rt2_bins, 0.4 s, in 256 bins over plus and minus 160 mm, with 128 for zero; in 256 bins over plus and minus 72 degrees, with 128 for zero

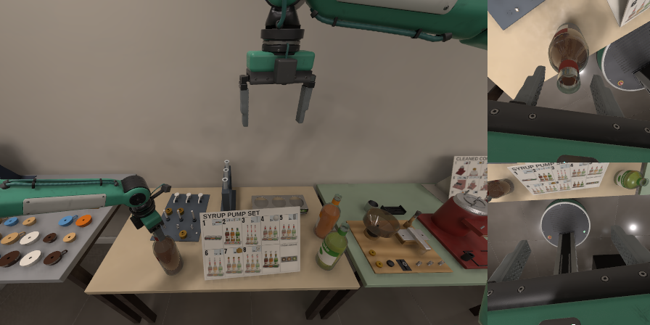R 485 -126 710, 0 0 -100, 0 -100 0, 110. L 542 249 279, 0 0 -100, -76 -64 0, 62. Base. Head -8 36. Camera 142 -12 856, 79 -12 -60, -14 -99 0

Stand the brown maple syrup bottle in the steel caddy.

0 128 128 128 128 128 128 0 129 128 111 128 128 128 111 128 128 128 128 128
